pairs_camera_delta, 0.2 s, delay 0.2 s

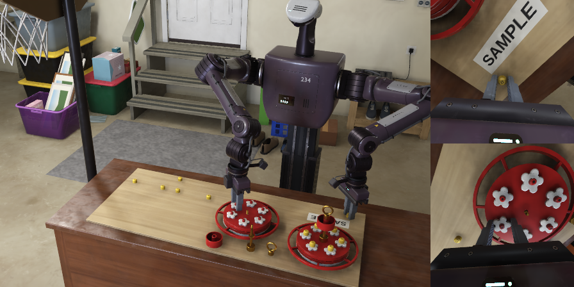R 74 206 1541, -1 89 46, 32 44 -84, 34. L 464 242 1559, -1 89 47, -28 -45 85, 20. Base. Camera 954, 1 -89 -46

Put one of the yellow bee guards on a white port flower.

R: position x=+0 y=-1 z=-1 rotation rx=+0.0 ry=+0.1 rz=+0.1 grip=+11 | L: position x=+0 y=-1 z=+0 grip=-20 | base forward=+0 left=+0 turn_left=+0.0
